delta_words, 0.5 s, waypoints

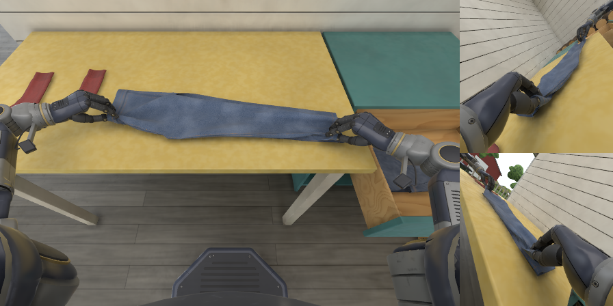R 296 486 365, -48 77 43, -57 -64 52, 0, tips 16 46 123, 22 54 127, 5 50 126, -12 47 122, -28 49 110. L -356 479 428, 56 77 31, -67 64 -37, 0, tips 17 -50 121, 22 -58 126, 5 -52 123, -12 -50 121, -28 -52 109. Base. Head 0 58. Camera 1313, 0 85 53, 100 0 0

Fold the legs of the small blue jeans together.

R right 1 away 4 open 1t505539474i496471485m500486492r500501500l500500500 L right 1 away 22 cw 3t504470481i497527487m500508496r500500500l500500500 B500500500 E499500
